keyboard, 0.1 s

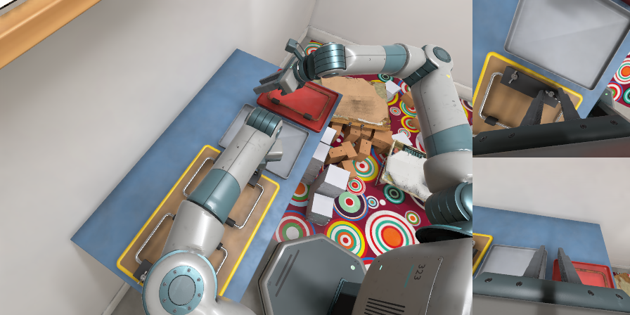R 101 607 567, -58 74 35, 51 0 86, 34. L 70 683 279, 0 100 0, 100 0 7, 36. Camera 735, 2 90 43, 100 -3 0

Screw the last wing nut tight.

L> e1 x36
